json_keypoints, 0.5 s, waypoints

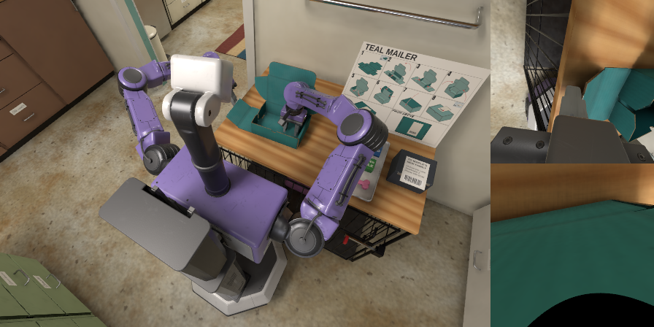R 513 -26 15, 0 0 -100, 4 -100 0, 40. L 536 276 31, 2 -45 -89, 4 -89 45, 0. Base. Camera -126 -226 798, 43 31 -85, 50 -86 -7
{"right": {"points": [512.5, -26.0, 134.9, 511.7, 4.1, 15.0, 514.2, -55.9, 14.9]}, "left": {"points": [533.5, 330.3, 138.0, 536.2, 267.2, 35.5, 535.4, 285.0, 26.5]}, "base": [0.0, 0.0, 0.000]}

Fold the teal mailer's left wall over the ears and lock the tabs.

{"right": {"points": [512.3, -26.7, 127.8, 510.9, 3.4, 7.8, 513.4, -56.7, 7.8]}, "left": {"points": [536.3, 304.5, 170.6, 541.1, 199.2, 102.0, 538.4, 257.1, 54.2]}}
